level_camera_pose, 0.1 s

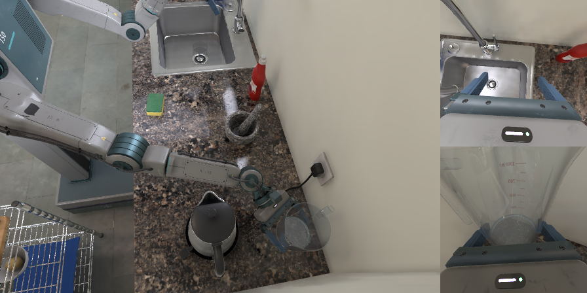R 252 761 108, 64 35 -69, -74 0 -68, 106. L 4 629 988, 48 88 8, 17 0 -99, 110. Camera 889, 4 89 46, 100 -5 0
R563690277564535431426500432106 L501657497548588508517500401110

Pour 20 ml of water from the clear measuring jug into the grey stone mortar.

R563690277564534431426500432096
